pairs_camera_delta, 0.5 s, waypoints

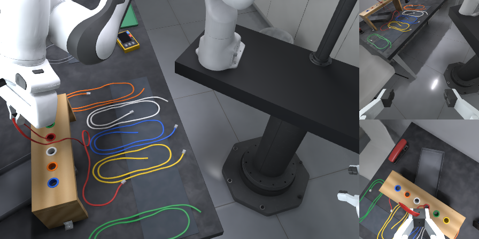R -349 -5 664, -30 82 49, -76 -51 39, 0. L 390 145 707, -71 4 70, 59 -50 63, 80. Camera 1579, 1 -61 -79

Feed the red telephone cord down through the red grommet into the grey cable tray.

R: position x=+11 y=-12 z=+51 | L: position x=+0 y=+0 z=+0
